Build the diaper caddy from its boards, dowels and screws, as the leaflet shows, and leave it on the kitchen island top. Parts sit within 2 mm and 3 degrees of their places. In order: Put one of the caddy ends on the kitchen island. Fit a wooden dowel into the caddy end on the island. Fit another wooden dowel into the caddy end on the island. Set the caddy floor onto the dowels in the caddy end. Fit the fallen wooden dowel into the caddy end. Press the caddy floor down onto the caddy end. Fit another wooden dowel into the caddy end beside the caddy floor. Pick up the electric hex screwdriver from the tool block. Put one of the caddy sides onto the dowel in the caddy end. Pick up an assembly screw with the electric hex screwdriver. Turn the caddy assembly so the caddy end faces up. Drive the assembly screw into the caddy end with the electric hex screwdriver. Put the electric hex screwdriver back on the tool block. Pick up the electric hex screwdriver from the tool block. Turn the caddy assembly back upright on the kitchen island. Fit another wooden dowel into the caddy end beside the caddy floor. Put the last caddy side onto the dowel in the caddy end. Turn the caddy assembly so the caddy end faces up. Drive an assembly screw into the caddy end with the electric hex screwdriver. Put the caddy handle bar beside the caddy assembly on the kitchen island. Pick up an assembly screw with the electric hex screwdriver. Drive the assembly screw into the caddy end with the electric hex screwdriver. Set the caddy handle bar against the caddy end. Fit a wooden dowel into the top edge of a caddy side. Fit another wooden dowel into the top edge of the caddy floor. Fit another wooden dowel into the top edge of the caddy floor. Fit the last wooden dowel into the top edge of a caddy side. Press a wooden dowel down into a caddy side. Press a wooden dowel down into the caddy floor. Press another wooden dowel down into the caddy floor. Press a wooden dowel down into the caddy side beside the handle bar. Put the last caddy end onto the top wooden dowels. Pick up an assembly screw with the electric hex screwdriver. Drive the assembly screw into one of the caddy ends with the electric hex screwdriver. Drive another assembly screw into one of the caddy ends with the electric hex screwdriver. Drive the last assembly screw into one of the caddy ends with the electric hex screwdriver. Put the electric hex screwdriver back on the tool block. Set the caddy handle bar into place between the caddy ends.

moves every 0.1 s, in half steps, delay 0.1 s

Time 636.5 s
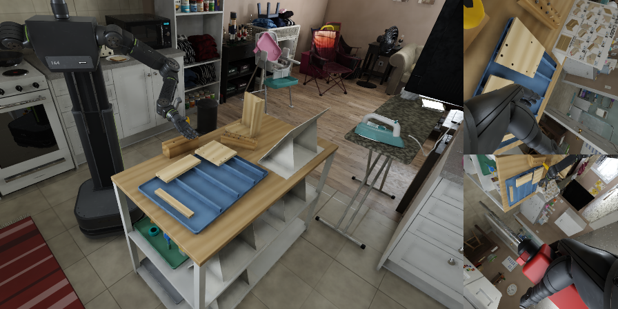C536 R276566460535505406593510535031t513497605i521544600m504538600r488540599l476548590e190585541 L470659520564471429457410497081t513511603i518411604m503410606r490410602l477412586e423627617

L523508502444456535500
L523508502444456535500
L523508502444456535500
L520510502444456535500
L519510504443456536500
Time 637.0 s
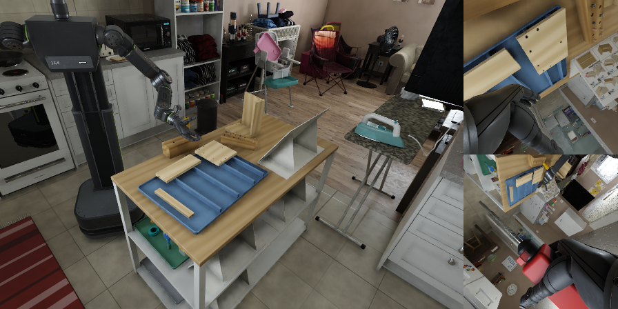C536 R276566460535505406593510535031t513497605i521544600m504538600r488540599l476548590e190585541 L477661520589470467478406525081t513511603i518411604m503410606r490410602l477412586e413641609

L518512505443456536500
L518512505443456536500e468530448
L517514507444458535500
L517514507444458535500
L516514509444458535500
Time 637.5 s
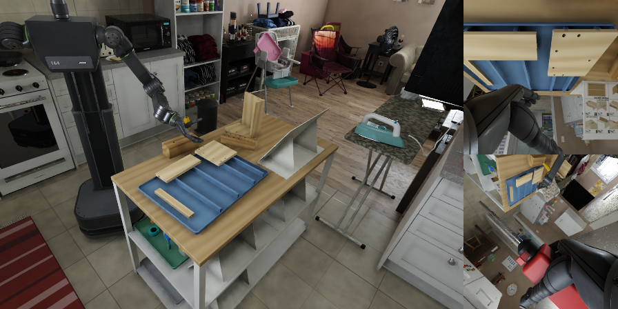C536 R276566460535505406593510535031t513497605i521544600m504538600r488540599l476548590e190586541 L481664523599490507488419557081t513511603i518411604m503410606r490410602l477412586e405648598

L513514509443458533500
L513514509443458533500
L513514509443458533500e480506455
L513514509441456532500e484502457
L512512511441456532500
